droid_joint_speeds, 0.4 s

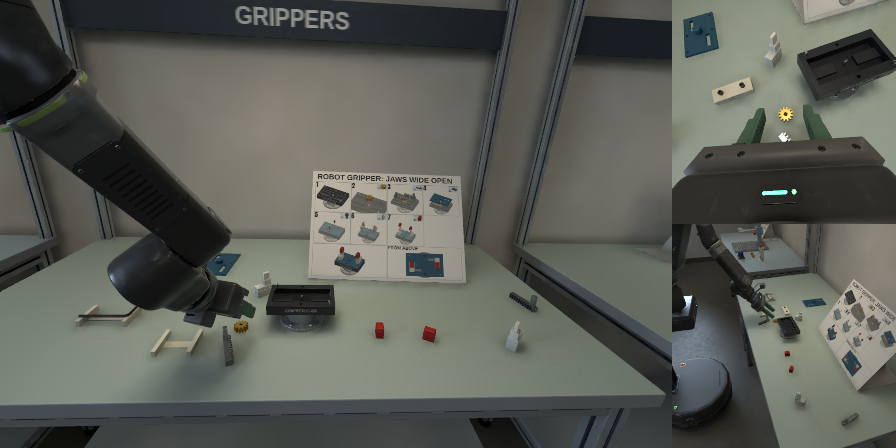R joints 28 46 95 116 12 53, 597 -203 59, 69 -16 -70, -22 -98 0, 54. Torso joints 498. Base. Camera 111 -390 396, 95 0 -32, 2 -100 4

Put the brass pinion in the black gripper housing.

[0.01, 0.04, -0.02, 0.09, 0.02, -0.09, 0.51, 0.000, 0.000, 0.000, 0.000]
